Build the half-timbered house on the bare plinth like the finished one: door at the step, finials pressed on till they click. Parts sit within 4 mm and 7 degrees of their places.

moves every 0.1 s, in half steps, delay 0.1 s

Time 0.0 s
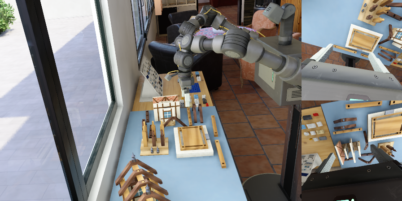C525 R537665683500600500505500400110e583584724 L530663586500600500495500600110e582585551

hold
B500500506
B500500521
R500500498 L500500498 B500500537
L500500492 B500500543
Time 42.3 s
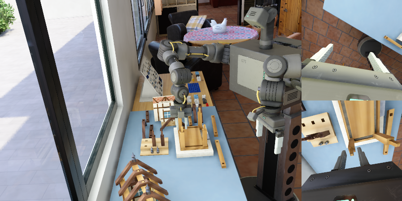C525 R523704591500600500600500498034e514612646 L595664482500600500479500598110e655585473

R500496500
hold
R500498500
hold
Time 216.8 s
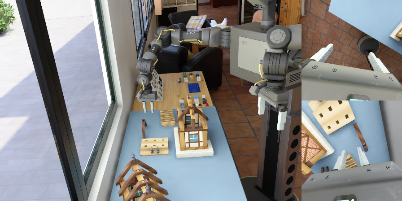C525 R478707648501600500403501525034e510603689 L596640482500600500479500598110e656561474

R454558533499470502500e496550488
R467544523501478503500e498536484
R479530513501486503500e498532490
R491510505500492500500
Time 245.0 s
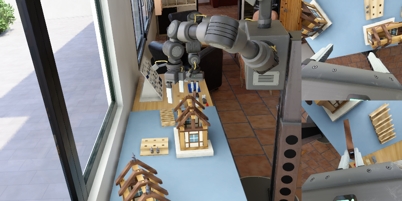C525 R553691680499600500406499534017e565594733 L517640551500600500549500587110e557561505

R467400452500534500500
R470400449500536500500
R471400446500536500500e505430452
R475410443500536500500e504438448
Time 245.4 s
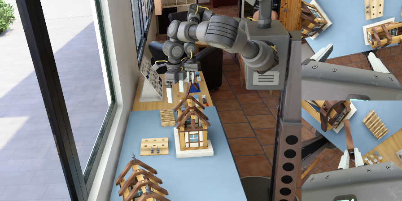C525 R547671669500600500418500557017e565580724 L517640551500600500549500587110e557561505

R476428443500538500500e502448444
R478458440500540500500e498458437
R477486438500540500500e491478436
R481506437500540500500e483502438
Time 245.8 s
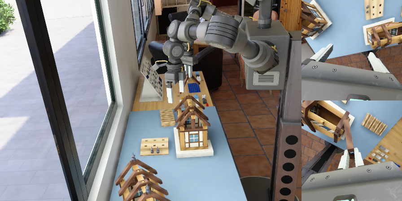C525 R542658657500600500436500577017e565569713 L517640551500600500549500587110e557561505

R485518437500540500500
R489520436500540500500
R490520434498540501500
R494524432498540501500
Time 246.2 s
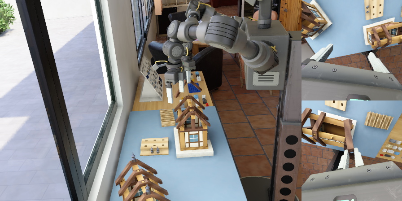C525 R539661644500600500461500592017e561571700 L517640551500600500549500587110e557561505

R496534432500540500500
R499544435500538500500
R500552439501534502500
R504550450501528502500
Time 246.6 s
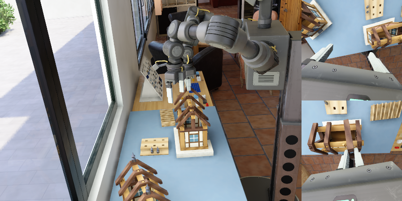C525 R538669630500600500488500599017e558578687 L517640551500600500549500587110e557561505

R504540463500522500500
R503524478498514501500
R501512491
hold
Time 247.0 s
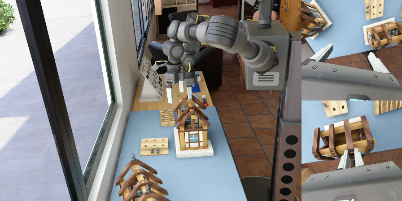C525 R539676623500600500501500600017e556586679 L517640551500600500549500587110e557561505

hold
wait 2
R500502500
R500506500
R500508500
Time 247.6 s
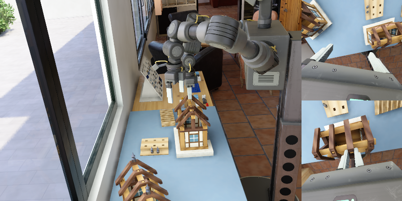C525 R539676623500600500501500600017e556586679 L517640551500600500549500587110e557561505

R500510500
R500514500
R500516500
R501516502
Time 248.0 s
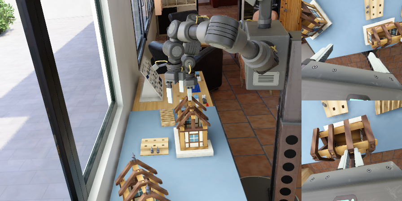C525 R539679623500600500501500600017e556588679 L517640551500600500549500587110e557561505

R501514502
R501512502
R500510500
R500512500
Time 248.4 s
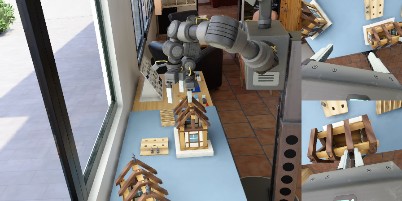C525 R539682623500600500501500600017e555590679 L517640551500600500549500587110e557561505

R500512500
R500510500
hold
hold
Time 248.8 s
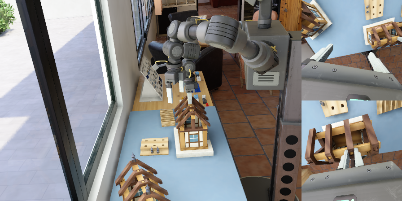C525 R539684623500600500501500600017e555592678 L517640551500600500549500587110e557561505

R501502502500500500517 L500500500500500500460
L500500500500500500460
L500500500500500500460
L501500502500500500460
L501500502500500500460
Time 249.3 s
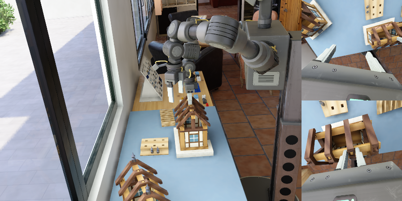C525 R539684623500600500501500600031e555592678 L517640551500600500549500587086e557561505

L500498500500500500463
R502498499
hold
R500496500 L501502502500502500500
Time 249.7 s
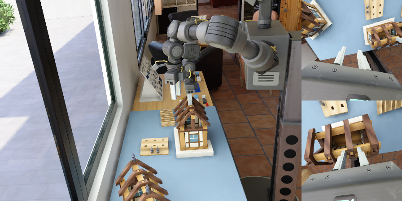C525 R539684623500600500501500600034e555592678 L517640551500600500549500587034e557561505

R501478502 L496512512500508500500
R502454506 L489522523500516500500
R506434523 L479538537500524500500
R509430546e512444547 L471550546500532500500
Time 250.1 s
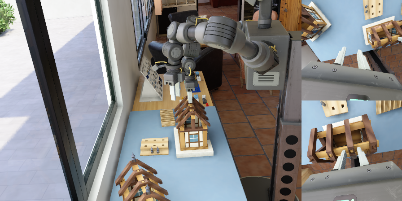C525 R539680624500600500501500600034e555589679 L516642553501600500553499585034e555562507

R515444575e517436570 L469564553500536500500
R522464598e521442588 L470574554501538502500
R526480609e522460602 L470586554501538502500e441550545
R527486611 L469590553500538500500e442558547
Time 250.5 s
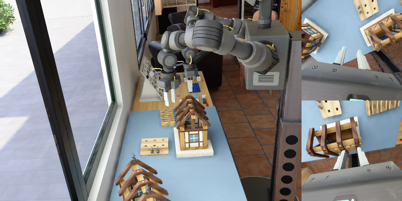C525 R542669637499600500501500600034e558577693 L510654563501600500572499569034e545566516

R527488611 L469594551500538500500e443568549
R528488613 L467596551501538502500e447574549
R527488611 L467594553501538502500
R527490611 L469594553501538502500e457578555
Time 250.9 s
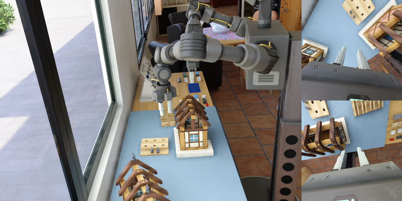C525 R547666660499600499501501600034e564573715 L503673573501600500588499547034e533579526

R527488611 L470594550501538502500
R526488614 L472596548501536502500
R527488611 L472598543501532502500
R527488611e574492587 L477602537501526502500
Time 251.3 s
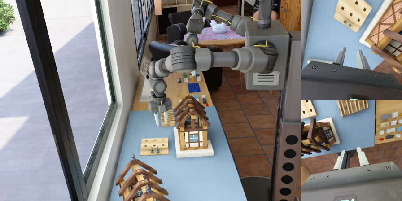C525 R552663683500600499501501600034e575572736 L497693584501600500597499522034e525594538

R527488611 L479604532501524502500
R527488611 L482604529501522502500
R527488611e584498569 L483596525501520502500e496580544
R527490611e587490557 L486584520501516502500
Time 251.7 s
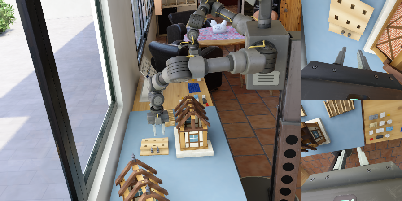C525 R557661706500600499501501600034e590572754 L493714591500600500600500505034e521608550

R527496611e586498554 L488564515501512502500
R526506607 L493544511500508500500
R523514600 L496522506500504500500
R521518588 L497510503
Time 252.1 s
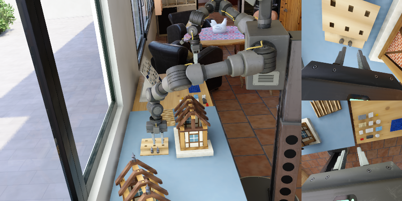C525 R563660729500600499501501600034e608572766 L490728594500600500600500495034e521620557

R516516566 L498502501
R511510545
R506506523
R501502508
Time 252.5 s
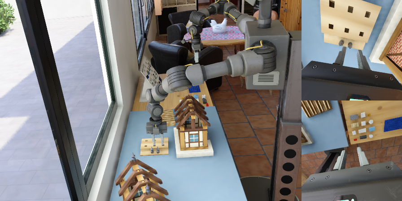C525 R566664743500600499501501600034e617578773 L490729595500600500600500495034e522621558

hold
hold
R500500500
hold
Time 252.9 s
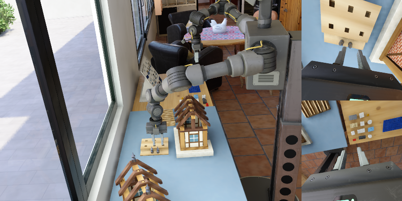C525 R566664745500600500501500600034e618578773 L490729595500600500600500495034e522621558

hold
L500500500500502500505
hold
hold
hold
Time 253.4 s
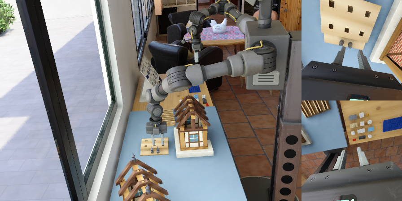C525 R566664745500600500501500600034e618578773 L490729595500600500600500494039e522621558

L500506500
L502518499
L502534499501500502500
L502546499
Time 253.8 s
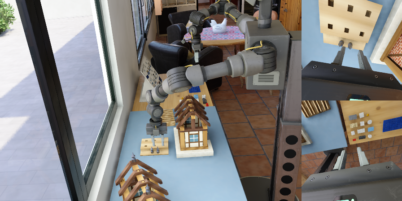C525 R566664745500600500501500600034e618578773 L490732595500600500600500494039e522622559

L500544500
L500532500
L500514500
L500504500
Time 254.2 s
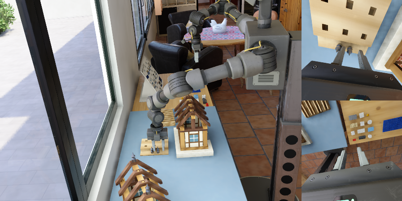C525 R566664745500600500501500600034e618578773 L490740595500600500600500494039e523629561

hold
hold
L500500500500500500461
hold
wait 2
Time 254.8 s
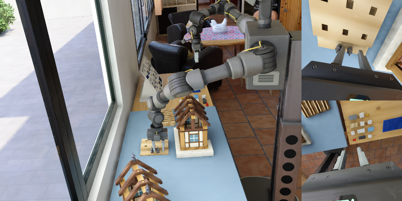C525 R566664745500600500501500600034e617578773 L490740595499600500600501494037e523629561

hold
L502500499
L502492499
L502478499
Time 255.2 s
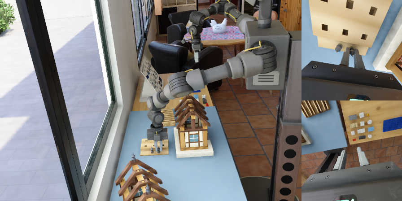C525 R566664745500600500501500600034e617578773 L490740595499600500600501494014e523629561

L502462499
L506448498
L514432497
L527414497
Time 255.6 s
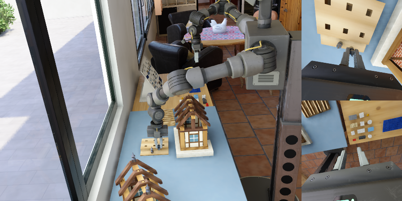C525 R566664745500600500501500600034e617578773 L491733595499600500600501494014e522624558

L539402495
L546400493499498498500
L551400494
L551400494e508428461
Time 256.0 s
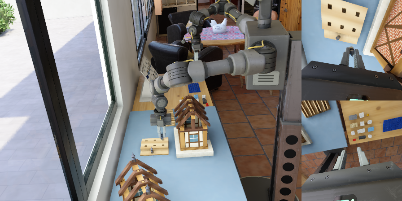C525 R566664745500600500501500600034e617578773 L498714594499600500600501494014e522611549

L552402493e511430469
L553402495499498498500e513432470
L557406494e516434471
L563408493
